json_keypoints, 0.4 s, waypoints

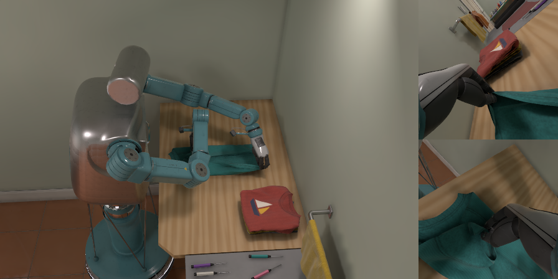R 362 95 802, -3 -47 -88, -4 88 -47, 0, tips 16 42 123, 22 56 125, 4 54 123. L 634 -48 836, 11 -15 -98, -30 94 -17, 0, tips 15 -37 125, 19 -53 126, 3 -50 126. Base. Camera 221 -1229 2220, 11 70 -71, 99 -14 2
{"right": {"points": [365.5, 151.4, 907.4, 362.1, 85.9, 806.4, 361.3, 103.5, 797.0], "thumb": [16.5, 42.2, 122.6], "index": [21.6, 56.3, 124.6], "middle": [4.1, 53.7, 123.0]}, "left": {"points": [620.6, -30.6, 954.2, 631.1, -38.8, 834.5, 637.1, -57.6, 838.0], "thumb": [14.5, -37.1, 125.2], "index": [18.5, -52.8, 126.1], "middle": [2.8, -50.4, 126.3]}, "base": [0.0, 0.0, 0.000]}

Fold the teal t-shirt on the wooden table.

{"right": {"points": [365.6, 151.5, 907.4, 362.1, 85.9, 806.5, 361.3, 103.8, 796.9], "thumb": [17.2, 54.7, 117.5], "index": [20.6, 45.9, 120.4], "middle": [4.2, 53.6, 123.3]}, "left": {"points": [620.4, -34.7, 954.7, 631.2, -42.2, 835.1, 637.2, -61.0, 838.4], "thumb": [17.0, -58.4, 117.2], "index": [19.5, -38.0, 120.0], "middle": [4.3, -42.0, 121.9]}}
